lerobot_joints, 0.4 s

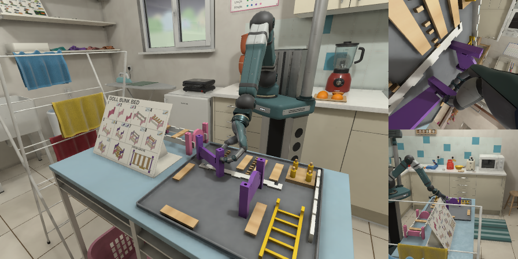R joints -41 37 115 -24 -84, 542 372 99, 84 -7 -54, -11 95 -29, 15, tips 18 31 124, 21 63 125, 4 60 125. Torso joints 637. Base. Camera 850 930 462, -32 -87 -37, -93 36 -4
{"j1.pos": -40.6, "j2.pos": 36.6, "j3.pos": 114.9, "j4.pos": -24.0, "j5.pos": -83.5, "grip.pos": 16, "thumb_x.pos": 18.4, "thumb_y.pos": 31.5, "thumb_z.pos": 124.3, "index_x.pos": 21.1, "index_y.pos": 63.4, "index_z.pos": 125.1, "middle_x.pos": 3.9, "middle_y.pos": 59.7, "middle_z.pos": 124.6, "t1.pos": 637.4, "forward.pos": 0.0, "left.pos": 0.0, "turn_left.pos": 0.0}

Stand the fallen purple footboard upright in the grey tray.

{"j1.pos": -40.5, "j2.pos": 38.5, "j3.pos": 114.5, "j4.pos": -25.3, "j5.pos": -83.9, "grip.pos": 1, "thumb_x.pos": 18.1, "thumb_y.pos": 48.2, "thumb_z.pos": 119.0, "index_x.pos": 20.2, "index_y.pos": 53.3, "index_z.pos": 122.1, "middle_x.pos": 4.2, "middle_y.pos": 54.4, "middle_z.pos": 122.4, "t1.pos": 637.4, "forward.pos": 0.0, "left.pos": 0.0, "turn_left.pos": 0.0}
